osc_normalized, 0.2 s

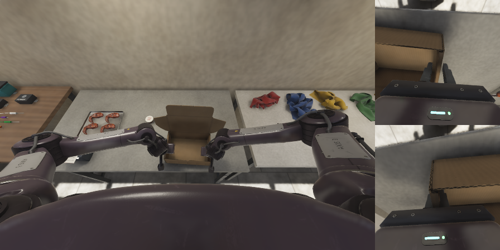R 390 -130 825, 30 -2 -95, 6 100 0, 9. L 391 119 877, 32 -2 -95, 5 100 0, 26. Base. Head 0 57. Camera 123 0 1556, 54 0 -84, 0 -100 0

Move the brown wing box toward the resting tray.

[-0.002, 0.000, 0.001, 0.000, 0.000, 0.000, 0.88, -0.040, 0.050, 0.213, -0.026, 0.019, 0.129, 0.32, 0.000, 0.000, 0.000, 0.000, 0.000]
